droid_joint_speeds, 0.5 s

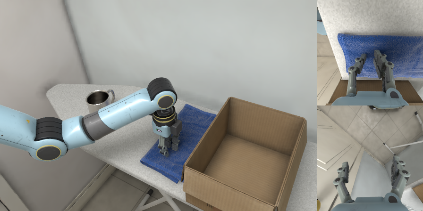R joints 30 0 86 0 -115 0, 516 -241 925, 0 0 -100, 0 100 0, 104. L joints 35 5 72 4 -106 -48, 556 287 900, 1 0 -100, 72 70 1, 22. Torso joints 530. Camera 463 -265 1568, 11 75 -65, 97 -21 -9

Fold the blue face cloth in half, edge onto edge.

[0.00, 0.00, 0.00, 0.00, 0.00, 0.00, 0.00, -0.01, 0.00, -0.04, 0.00, 0.04, 0.00, 0.79, 0.000]
